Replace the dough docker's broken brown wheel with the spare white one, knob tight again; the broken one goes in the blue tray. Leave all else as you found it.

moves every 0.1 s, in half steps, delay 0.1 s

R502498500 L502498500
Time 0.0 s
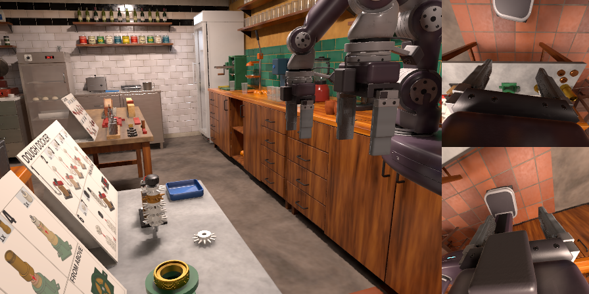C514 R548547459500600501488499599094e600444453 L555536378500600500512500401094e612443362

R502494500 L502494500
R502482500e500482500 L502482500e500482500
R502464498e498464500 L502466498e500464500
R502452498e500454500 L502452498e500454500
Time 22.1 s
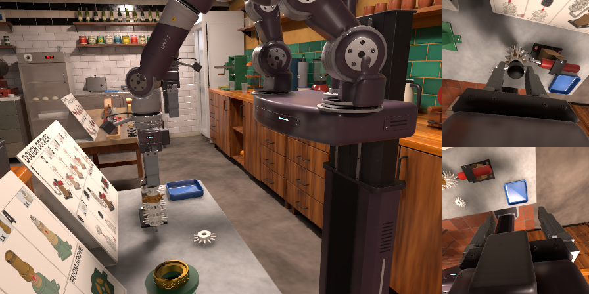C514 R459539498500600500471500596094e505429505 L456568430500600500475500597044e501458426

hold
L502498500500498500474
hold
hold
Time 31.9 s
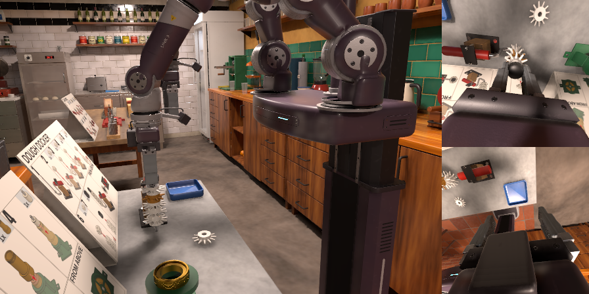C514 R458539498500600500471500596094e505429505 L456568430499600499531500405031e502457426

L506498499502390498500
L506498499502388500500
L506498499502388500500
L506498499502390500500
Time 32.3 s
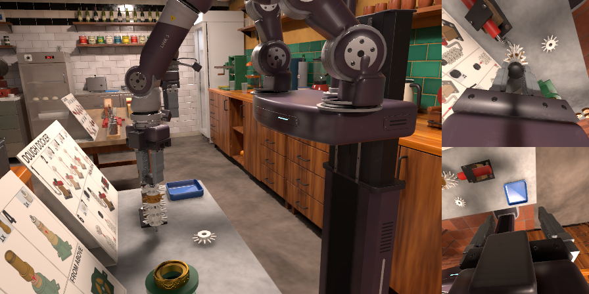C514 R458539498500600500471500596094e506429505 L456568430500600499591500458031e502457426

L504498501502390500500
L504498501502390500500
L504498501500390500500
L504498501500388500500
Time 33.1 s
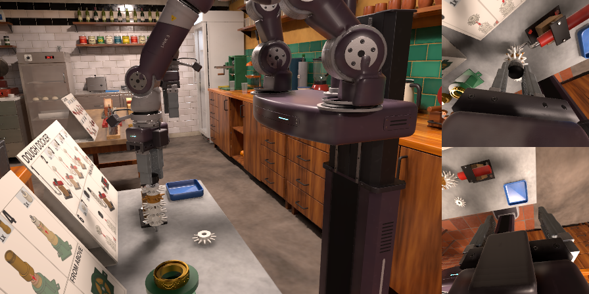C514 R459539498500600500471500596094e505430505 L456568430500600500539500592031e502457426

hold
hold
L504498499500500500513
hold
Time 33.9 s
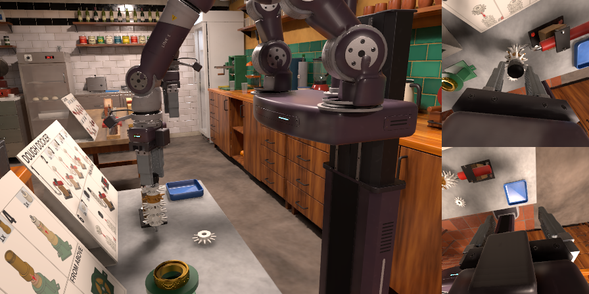C514 R459539498500600500471500596094e505430505 L456568430500600500530500595044e502457426

L502498500500590500500
L502498498500606502500
L502498498500610502500
L502498498500610500500
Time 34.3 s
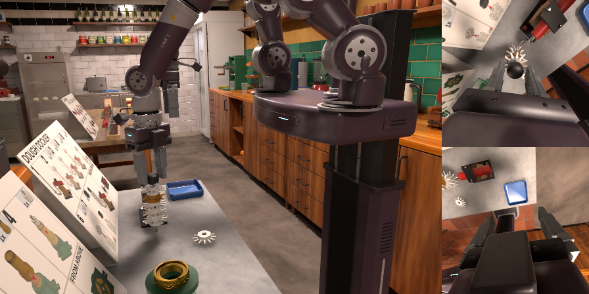C514 R459539498500600500471500596094e505430505 L456568430500600499575500566044e502457426

L502500500500610500500
L502500500500610500500
L504498501500610500500
L502498498500610500500
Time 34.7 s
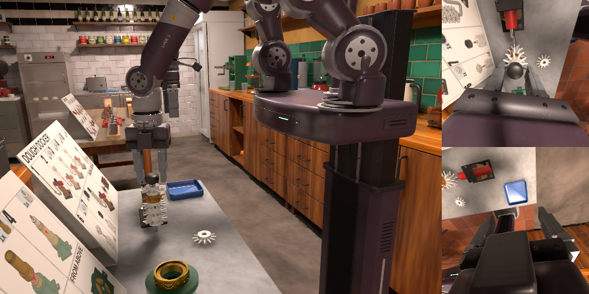C514 R459539498500600500471500596094e505430505 L456568430500600500600500490044e502457426

L502498498500610500500
L502498498500610500500
L502498500500610500500
L502498500500610500500
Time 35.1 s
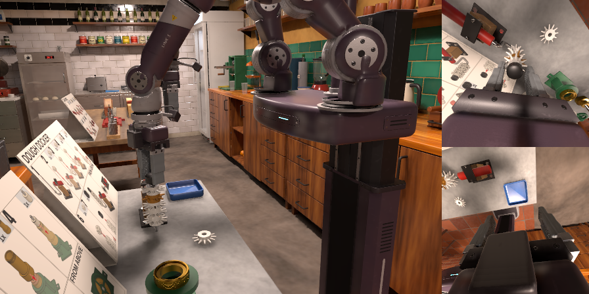C514 R459539498500600500471500596094e505430505 L456568430500600500553500415044e502457425

L502498500500610500500
L502498498500610502500
L502500498500612502500
L504498499498610500500
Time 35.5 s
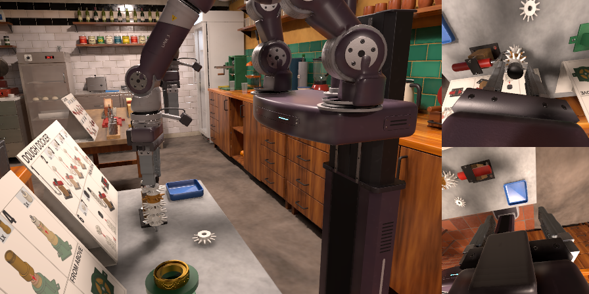C514 R459539498500600500471500596094e505430505 L456568430500600500484500401044e502457425

L504498501498610500500
L502498500500610502500
L502498500500610502500
L502498498500610500500
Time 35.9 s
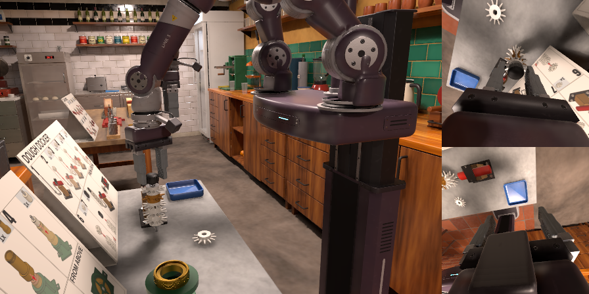C514 R459539498500600500471500596094e505430505 L456568430500600500417500444044e502458425

L502498498500610500500
L502498498500610500500
L502498500500610502500
L502498500500612502500
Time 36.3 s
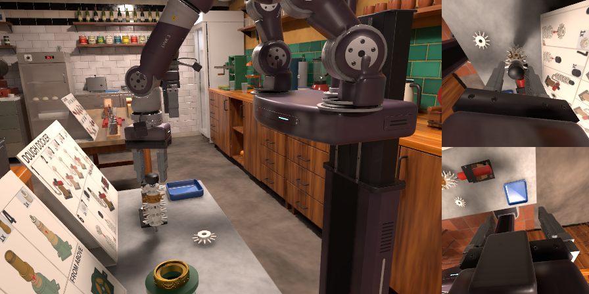C514 R459539498500600500471500596094e505430505 L456568430501600500402500522044e502458425

L502498500500610502500
L502498498500610500500
L502498498500600500500
L502500498500562502500
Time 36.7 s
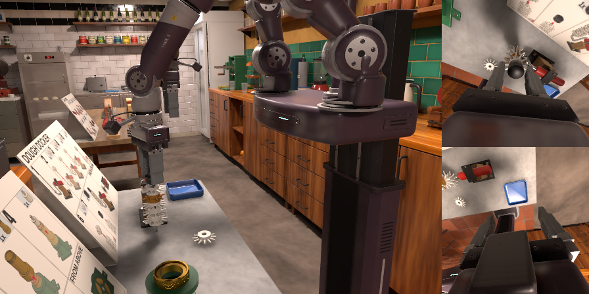C514 R459539498500600500471500596094e505430505 L456568430501600500450500586044e502458425

hold
L502498500500502500500
hold
hold
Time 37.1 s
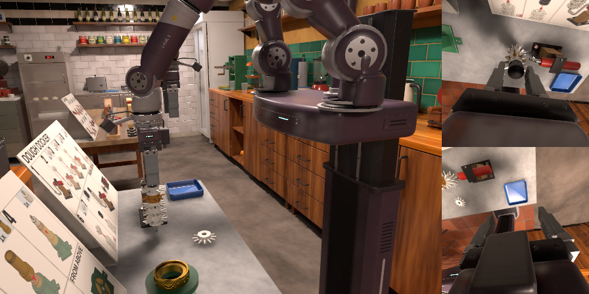C514 R459539498500600500471500596094e505430505 L456568430500600500475500597044e502458425

L502498498500500500474
hold
hold
L502498498
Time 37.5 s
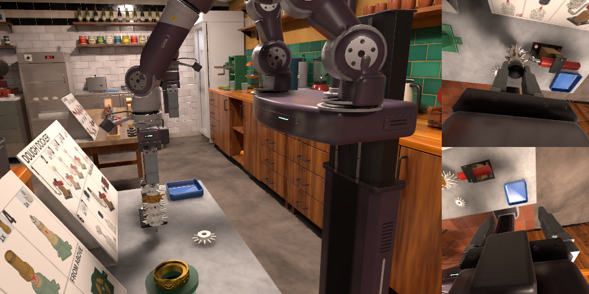C514 R459539498500600500471500596094e505430505 L456568430501600500475500597031e502458426

L502498498500488500500
L502498498500450500500
L502498498500410500500
L502498498500392500500
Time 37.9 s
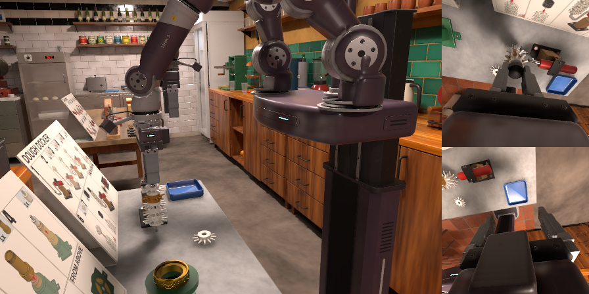C514 R459539498500600500471500596094e505430505 L456568430500600500460500592031e502458425

L502498498500390500500
L503498496500390500500
L503498496500390500500
L505498497500390500500
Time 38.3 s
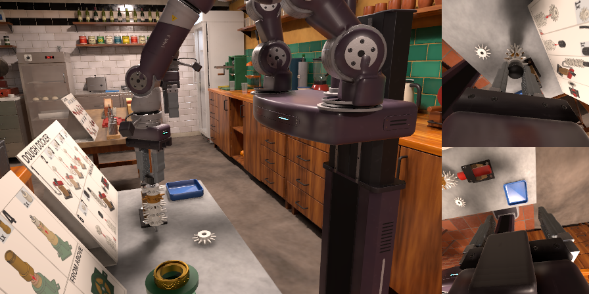C514 R458539498500600500471500596094e505430505 L456568430500600500406500535031e502458426

L505498497500392500500
L505498497500390500500
L505498497500390500500
L505496497502390500500
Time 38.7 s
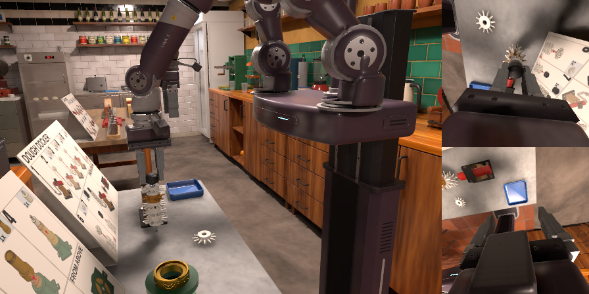C514 R458539498500600500471500596094e505430505 L456568430500600500410500456031e502458426

L507496497502390500500
L507496497500388500500
L507496497500388498500
L507496497502390498500
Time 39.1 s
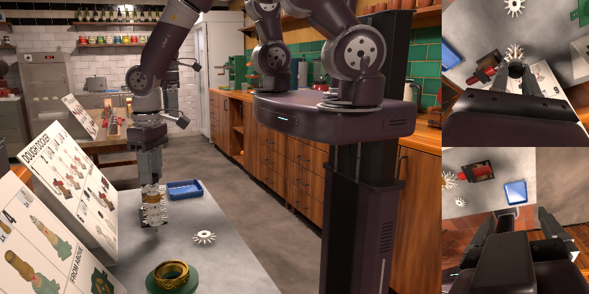C514 R458539498500600500471500596094e506430505 L456568430499600500470500404031e502457426

L506496499500390498500
L506496499502390498500
L506496499502390498500
L506496499502388498500
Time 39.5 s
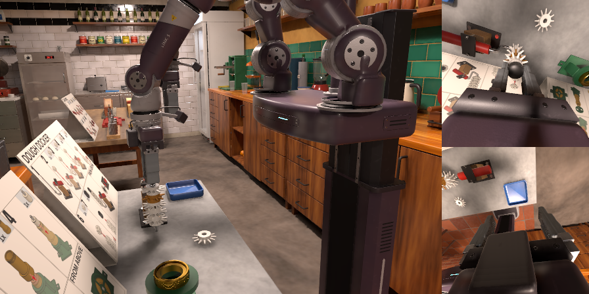C514 R458539498500600500471500596094e506429505 L456568430500600499549500413031e502458426

L506496499502390500500
L506496501500390500500
L506496501502390500500
L506496501502388500500
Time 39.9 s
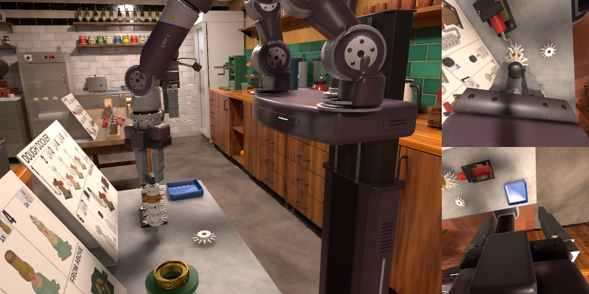C514 R458539498500600500471500596094e506429505 L456568430500600499597500476031e502458426

L504496501500390500500
L504496501500390500500
L504496501502390500500
L504496501502390500500
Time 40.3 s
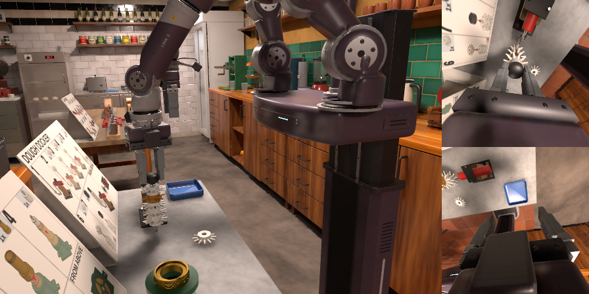C514 R459539498500600500471500596094e506429505 L456568430500600500583500555031e502458426

L504494501500400500500
L502496500500440500500
L502498500500480500500
hold
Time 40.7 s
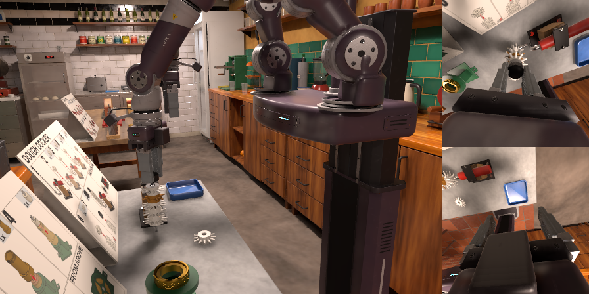C514 R459539498500600500471500596094e505430505 L456567430500600500532500595031e502457426

L502498498
L502494498
L502476498
R503498494500502500500 L505458497
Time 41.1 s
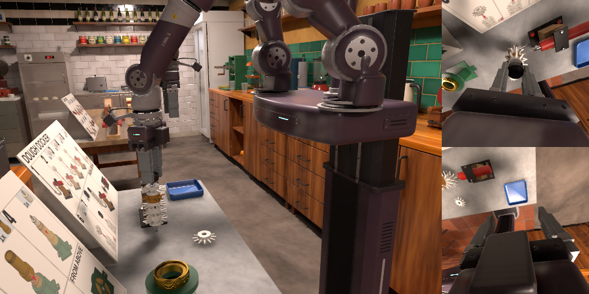C514 R459539498500600500471500596094e505430505 L456566430500600500531500595031e503457425

R503502472500504500500 L517440483
R501508445500506500500 L528434464
R499512421500508500500 L543444440
R500514405500510500500 L556460424
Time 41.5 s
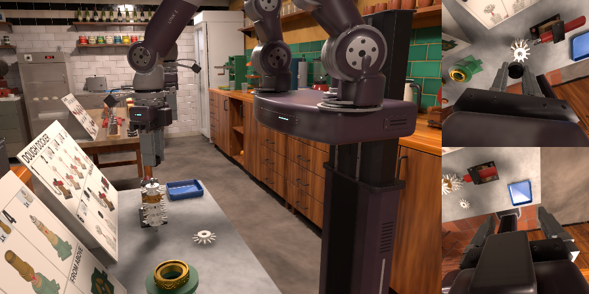C514 R458540491500600500475500597094e504430502 L460554425499600500531500595031e508449423

R501514399500510500500 L561472417
R500514396498510500500 L561474415
R500516396498510500500 L561476417
R501516399498510500500e489518468 L561476419e535470461
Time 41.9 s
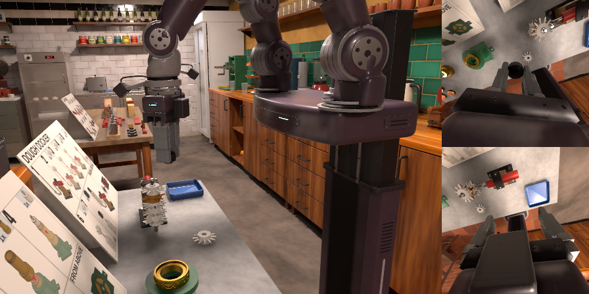C514 R457543469500600501482499598094e500434492 L471548408499600501531500595031e518440414

R499518400498510502500 L561476419
R499520400498510500500 L561476419
R500526403498510500500 L561476419
R499528411498510500500 L556478424
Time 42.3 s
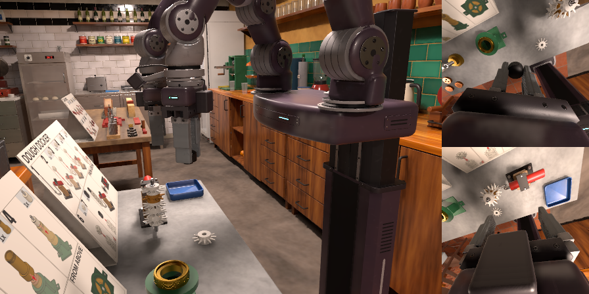C514 R457548448500600501489499599094e497442479 L484543390499600501531499595031e527434407

R499532425498510502500 L550480434
R500534439498508502500 L542482444
R501532458498506500500 L534484455
R500530474 L528488466
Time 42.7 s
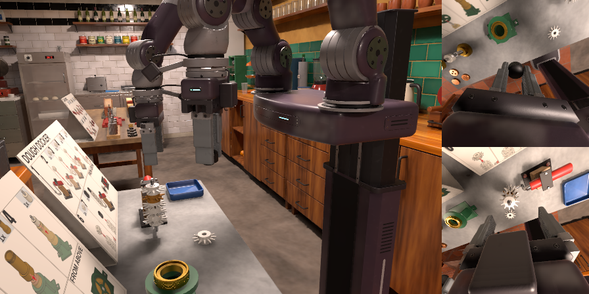C514 R456555433500600501496499600094e495451469 L493539377500600501531499595031e534431401

R500526488498502502500 L520492477
R501518496 L515494486
hold
R502500502498500500500 L504496501
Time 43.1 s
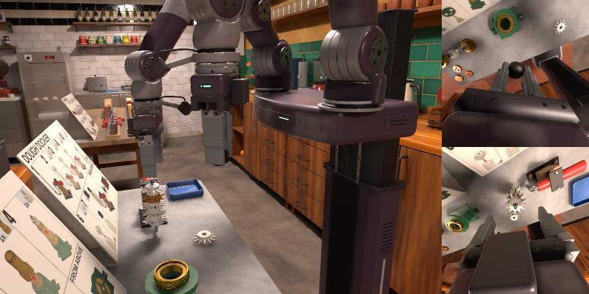C514 R456560430500600501497499600094e493456465 L497538371500600500531500595031e537431399

hold
hold
R500498502
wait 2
L501498504
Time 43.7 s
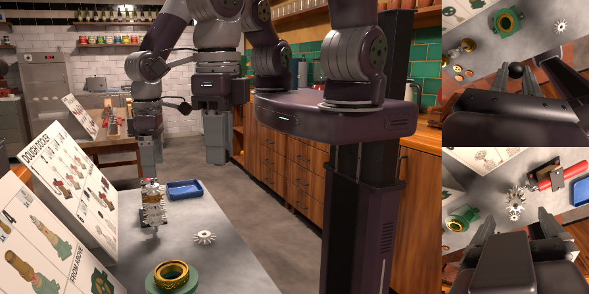C514 R456560430500600500497500600094e493456465 L497538371500600500531500595031e537431399

L499498506
hold
L502498502
hold
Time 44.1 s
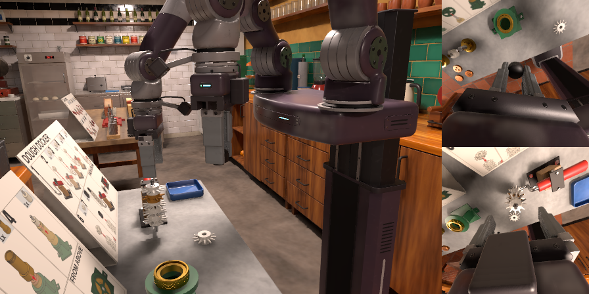C514 R456560430500600500497500600094e493456465 L496538372500600500531500595031e537431400

R502502502500500500479
R497520504
R495536505
R493542505
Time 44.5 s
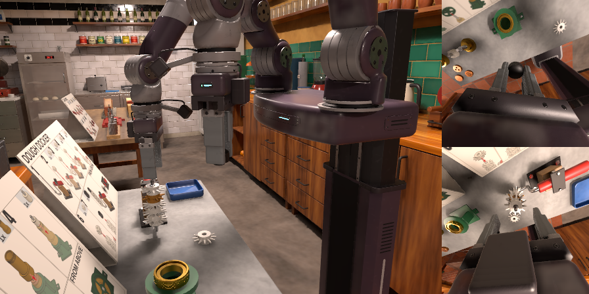C514 R455563430500600500497500600073e492457465 L497538372500600500531500595031e537431399

R493540505
R497534504
R501526504
R502518502
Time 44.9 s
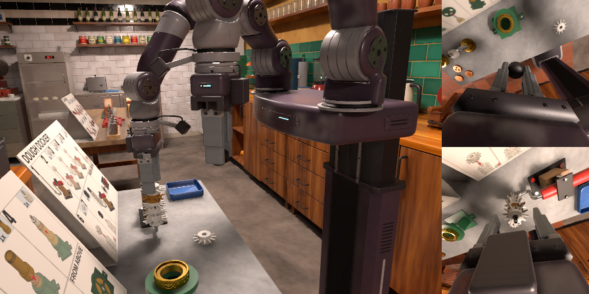C514 R454571430501600500497500600073e489463463 L496538372500600500531500595031e537431399

R502512502
hold
hold
hold
hold
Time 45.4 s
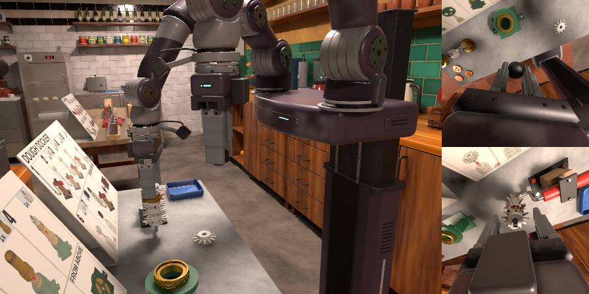C514 R454574430500600500497500600073e489465462 L496538372500600500531500595031e537431399

hold
R501498504
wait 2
R500498502500498502476
hold
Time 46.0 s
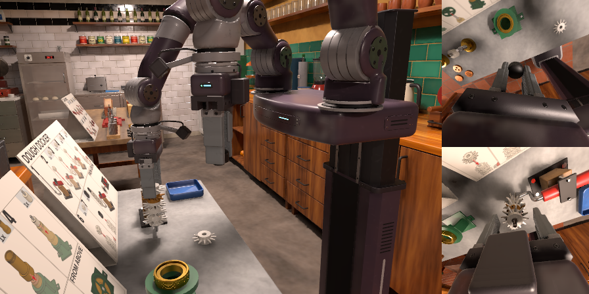C514 R454574430500600500497500600073e489465463 L496538372500600500531500595031e537431399

R502498502500500500500
hold
hold
R501484504
R503466505500500500490
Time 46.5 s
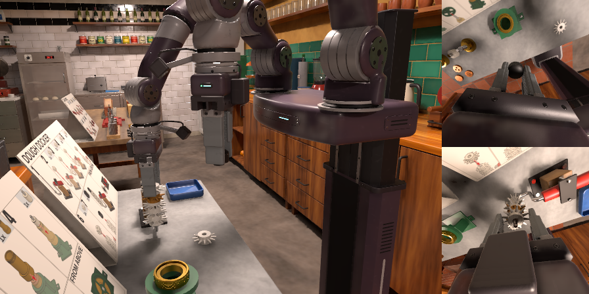C514 R454574430500600500496500600056e489465463 L496538372500600500531500595031e537431399

R503448505
R503438505
R516434515
R537440531
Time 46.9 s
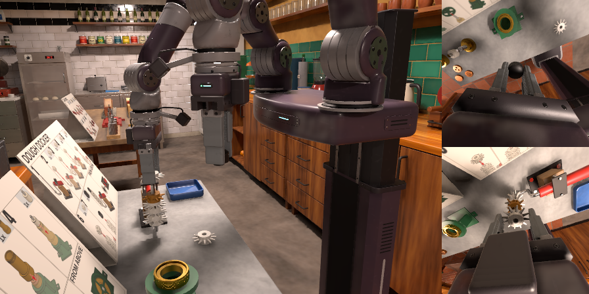C514 R454564431499600500497500600056e491458465 L496538372500600500531500595031e537431399

R557468544
R571508557
R567548556
R557576546
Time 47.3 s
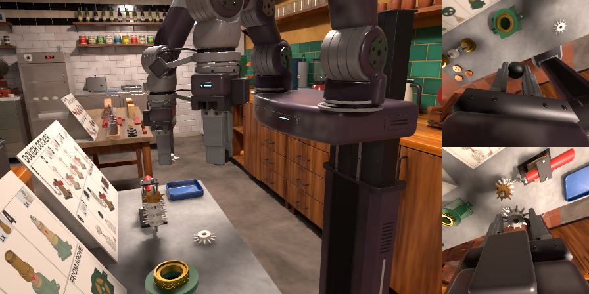C514 R465558439499600500496500600056e498448470 L497538372500600500531500595031e537431399

R541592533500500500500
R528600523
R519598518
R514594513
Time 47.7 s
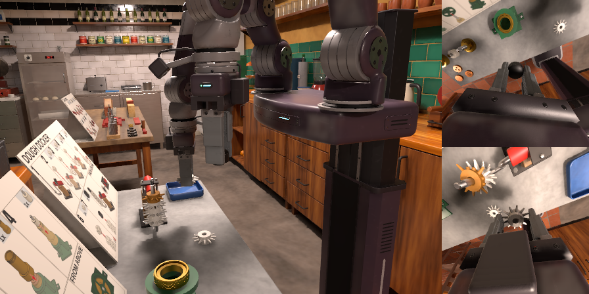C514 R474577446500600500496500600056e496457467 L496538372500600500531500595031e537431399

R509582508
R505568505
R502554502
R502542502
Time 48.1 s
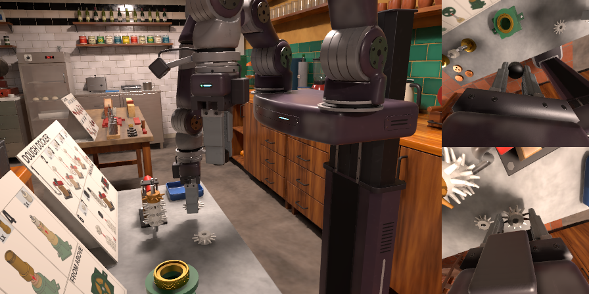C514 R476595447500600500496500600056e491471462 L496538372500600500531500595031e537431399

R502530502
R502522502
R500512500
hold
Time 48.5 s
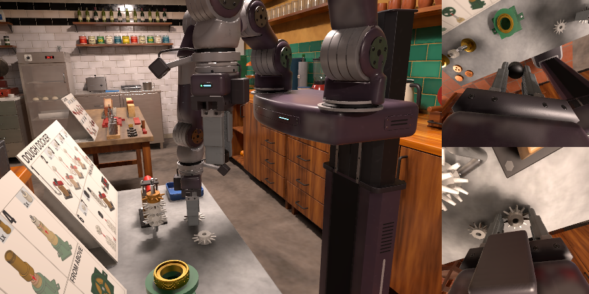C514 R476603447500600500496500600056e490478461 L496538372500600500531500595031e537431399

hold
R502498502500500500518
hold
hold
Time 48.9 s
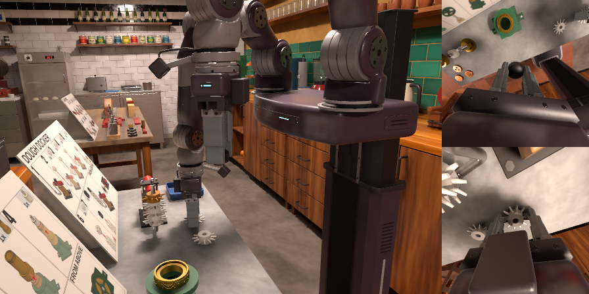C514 R476604447500600500496500600061e490479460 L496538372500600500531500595031e537431399

hold
hold
R502482502
R502456502
R500428500500496502500
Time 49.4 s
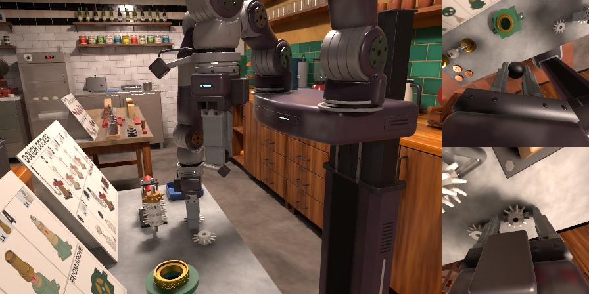C514 R476602447500600500496500600074e490478461 L496538372500600500531500595031e537431399

R496410497500490500500
R491402494500488498500
R484400489500488498500
R475402479500486500500
